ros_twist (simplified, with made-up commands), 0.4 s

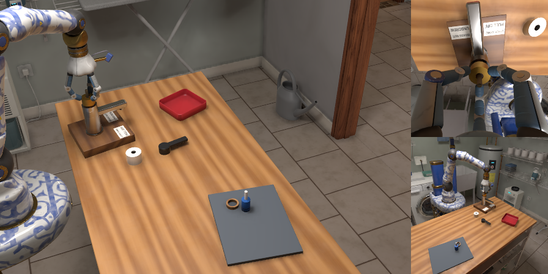R 363 266 1014, 0 0 -100, -47 -88 0, 37, tips 0 -27 144, 22 13 144, -23 13 144. Base. Camera 238 -1134 1847, 28 75 -60, 93 -38 -3

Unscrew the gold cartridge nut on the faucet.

twist: {linear: {x: -0.001, y: -0.002, z: -0.020}, angular: {x: 0.00, y: 0.00, z: 0.00}}
gripper: {position: 0.019}
thumb: {thumb_x: 0.000, thumb_y: 0.037, thumb_z: -0.011}
index: {index_x: -0.042, index_y: -0.026, index_z: -0.016}
middle: {middle_x: 0.043, middle_y: -0.024, middle_z: -0.016}
cmd_vel: {linear: {x: 0.000, y: 0.000}, angular: {z: 0.000}}
